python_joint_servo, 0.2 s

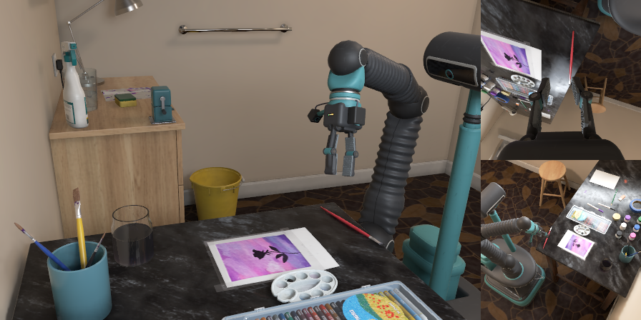R joints -30 -21 94 13 87 -74, 311 202 115, 18 36 -92, -94 -22 -27, 40. Torso joints 76. Camera 773 969 465, -28 -89 -36, -96 30 1
arm.servo_j([-0.517, -0.372, 1.645, 0.223, 1.524, -1.296])
arm.gripper.move(0.040)
torso.move(0.076)

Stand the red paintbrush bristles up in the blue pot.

arm.servo_j([-0.560, -0.247, 1.511, 0.218, 1.720, -1.201])
